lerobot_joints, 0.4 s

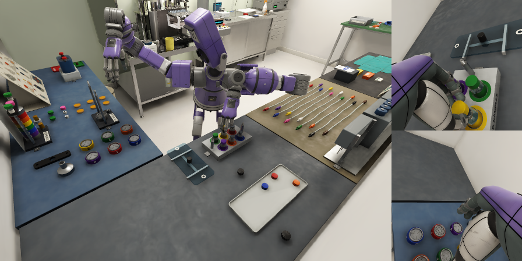R joints 54 118 23 90 -64 90 -169, 402 -418 307, 0 0 -100, 100 0 0, 96, tips 15 -12 123, 21 106 124, 4 106 125, -13 107 122. L joints 148 41 -86 129 78 -86 78, 463 54 89, 0 -1 -100, -98 19 0, 17, tips 15 -30 124, 24 -63 125, 6 -63 125, -10 -42 56. Torso joints 251. Base. Camera 1198 -40 672, -77 -4 -64, -7 100 1
{"right_j1.pos": 53.9, "right_j2.pos": 118.2, "right_j3.pos": 23.1, "right_j4.pos": 90.4, "right_j5.pos": -63.7, "right_j6.pos": 90.3, "right_j7.pos": -169.0, "right_grip.pos": 100, "right_thumb_x.pos": 14.9, "right_thumb_y.pos": -12.0, "right_thumb_z.pos": 123.1, "right_index_x.pos": 21.1, "right_index_y.pos": 105.7, "right_index_z.pos": 124.2, "right_middle_x.pos": 3.9, "right_middle_y.pos": 106.3, "right_middle_z.pos": 125.3, "right_ring_x.pos": -12.6, "right_ring_y.pos": 106.7, "right_ring_z.pos": 121.6, "left_j1.pos": 148.4, "left_j2.pos": 41.1, "left_j3.pos": -86.0, "left_j4.pos": 129.0, "left_j5.pos": 77.9, "left_j6.pos": -85.5, "left_j7.pos": 78.4, "left_grip.pos": 18, "left_thumb_x.pos": 15.3, "left_thumb_y.pos": -30.4, "left_thumb_z.pos": 123.7, "left_index_x.pos": 23.9, "left_index_y.pos": -62.5, "left_index_z.pos": 124.7, "left_middle_x.pos": 5.8, "left_middle_y.pos": -62.9, "left_middle_z.pos": 125.1, "left_ring_x.pos": -9.9, "left_ring_y.pos": -42.4, "left_ring_z.pos": 56.3, "t1.pos": 251.1, "forward.pos": 0.0, "left.pos": 0.0, "turn_left.pos": 0.0}

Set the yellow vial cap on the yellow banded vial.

{"right_j1.pos": 53.9, "right_j2.pos": 118.2, "right_j3.pos": 23.1, "right_j4.pos": 90.4, "right_j5.pos": -63.7, "right_j6.pos": 90.3, "right_j7.pos": -169.0, "right_grip.pos": 100, "right_thumb_x.pos": 14.9, "right_thumb_y.pos": -12.0, "right_thumb_z.pos": 123.1, "right_index_x.pos": 21.1, "right_index_y.pos": 105.6, "right_index_z.pos": 124.2, "right_middle_x.pos": 3.9, "right_middle_y.pos": 106.3, "right_middle_z.pos": 125.3, "right_ring_x.pos": -12.6, "right_ring_y.pos": 106.7, "right_ring_z.pos": 121.6, "left_j1.pos": 147.2, "left_j2.pos": 41.0, "left_j3.pos": -86.9, "left_j4.pos": 129.7, "left_j5.pos": 76.2, "left_j6.pos": -85.4, "left_j7.pos": 79.0, "left_grip.pos": 2, "left_thumb_x.pos": 16.3, "left_thumb_y.pos": -43.9, "left_thumb_z.pos": 119.7, "left_index_x.pos": 22.6, "left_index_y.pos": -55.3, "left_index_z.pos": 122.6, "left_middle_x.pos": 6.3, "left_middle_y.pos": -55.7, "left_middle_z.pos": 122.5, "left_ring_x.pos": -9.9, "left_ring_y.pos": -42.4, "left_ring_z.pos": 56.2, "t1.pos": 251.1, "forward.pos": 0.0, "left.pos": 0.0, "turn_left.pos": 0.0}
